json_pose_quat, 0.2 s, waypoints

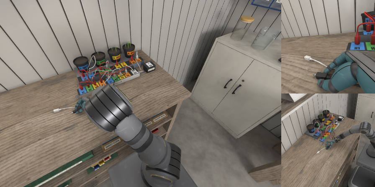R 502 221 10, -3 82 -56, 100 4 0, 8, tips 13 24 104, 13 53 106, 5 37 62. Base. Head -30 49. Camera 7 119 569, 57 -34 -75, -51 -86 0
{"arm": {"position": [0.502, 0.221, 0.010], "rotation": [0.336, -0.614, -0.637, -0.324], "gripper": 0.008, "thumb": [0.013, 0.024, 0.104], "index": [0.013, 0.053, 0.106], "middle": [0.005, 0.037, 0.062]}, "base": [0.000, 0.000, 0.000], "head": [-0.532, 0.849]}

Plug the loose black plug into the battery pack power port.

{"arm": {"gripper": 0.003, "thumb": [0.012, 0.027, 0.104], "index": [0.013, 0.047, 0.106]}}
